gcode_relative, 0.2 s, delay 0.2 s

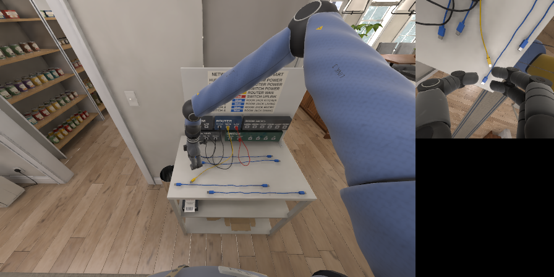R 647 86 157, -4 7 -100, -91 -41 1, 22, tips 0 -23 158, 15 22 160, -15 21 160. Base. Head 0 42. Camera 142 -2 812, 74 0 -67, 0 -100 0

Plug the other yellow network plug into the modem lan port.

G91 G1 X-10.3 Y4.3 Z-23.7 A0.0 B0.1 C8.1 S22.4
